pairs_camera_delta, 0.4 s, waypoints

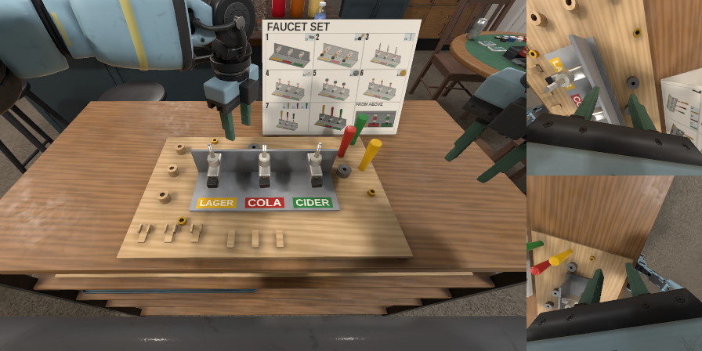R 324 -19 327, 0 63 78, 50 67 -54, 40. L -57 -110 478, 0 63 78, 51 -67 54, 52. Base. Head 0 51. Camera 436, 0 -63 -78

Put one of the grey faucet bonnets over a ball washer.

R: position x=+0 y=+0 z=+0 | L: position x=+23 y=-1 z=+55 rotation rx=+0.2 ry=-22.2 rz=-27.6
